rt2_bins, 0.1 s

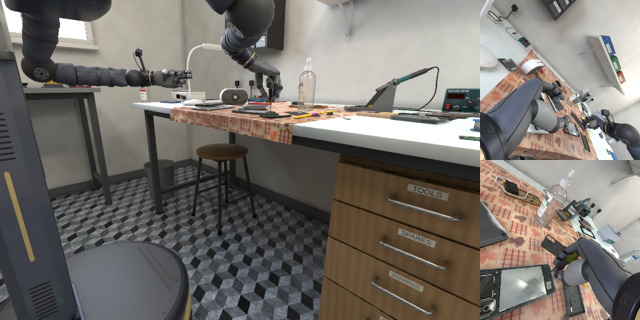R 597 -130 817, 17 -7 -98, 86 -47 18, 3, tips 15 38 124, 24 57 125, 5 55 124, -10 41 58, -21 41 52. L 470 231 905, 29 -96 0, -96 -29 0, 35, tips 15 -22 124, 24 -72 125, 6 -72 125, -10 -40 66, -22 -39 59. Base. Camera -69 -724 856, 63 72 -29, 75 -66 0

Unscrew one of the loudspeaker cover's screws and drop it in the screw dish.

0 129 128 128 128 128 145 255 128 128 128 128 128 128 128 128 128 128 128 128 128 128 128 128 128 128 128 128 128 163 128 128 128 128 128 128 128 128 128 128 128 128 128 128 128 128 128 128
